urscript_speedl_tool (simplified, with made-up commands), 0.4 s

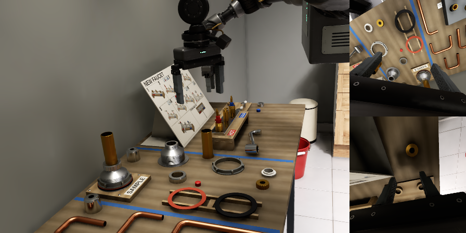R 134 445 1653, 0 100 0, 38 0 92, 52. L 41 237 837, -1 100 0, -86 0 -50, 110. Base. Camera 553, -3 33 94, 99 10 0

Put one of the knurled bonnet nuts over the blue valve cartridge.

right: speedl(in_tool([0.069, 0.042, 0.080, 0.00, 0.00, 0.00]), a=5)
right: rq_move(134)
left: speedl(in_tool([0.000, 0.000, 0.000, 0.00, 0.00, 0.00]), a=5)
left: rq_move(0)
set_base([0.000, 0.000, 0.000])
